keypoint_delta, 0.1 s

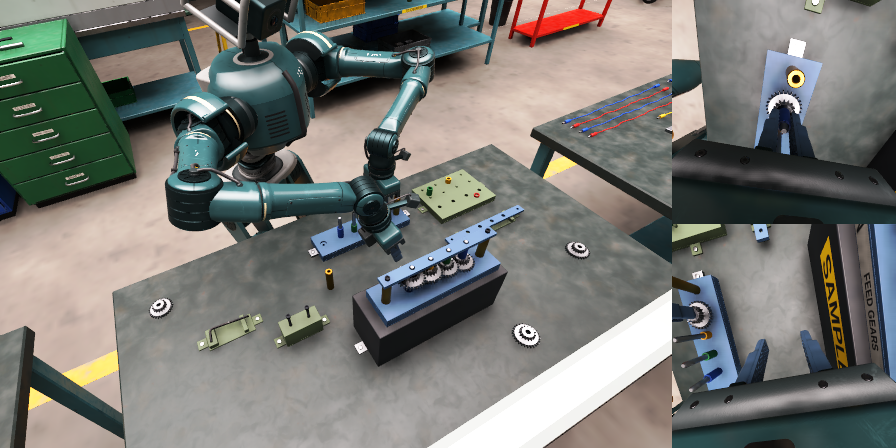R 90 661 552, 30 94 15, 46 0 -89, 46. L 84 703 738, 1 100 1, 44 0 -90, 15. Base. Camera 779, -4 72 69, 100 6 0

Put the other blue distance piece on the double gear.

R500500500 L500503500493499514506499486 B500500500
